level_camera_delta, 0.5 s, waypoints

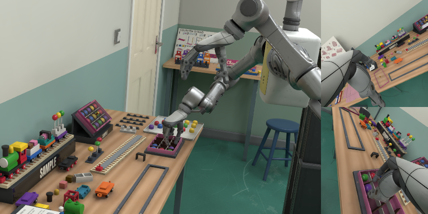R 116 754 2002, 0 100 0, -86 0 -52, 15, tips 15 29 134, 17 72 136, 7 47 72, -11 44 65. L 159 297 1354, 0 100 0, 99 0 -14, 104, tips 9 10 133, 25 -112 135, 6 -113 135, -11 -113 131. Base. Camera 802, 2 28 96, 100 -8 0

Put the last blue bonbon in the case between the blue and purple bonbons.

R488483577500494500503t500498500i499503500m500500503r500499505 L500500500500500500500 B500500500
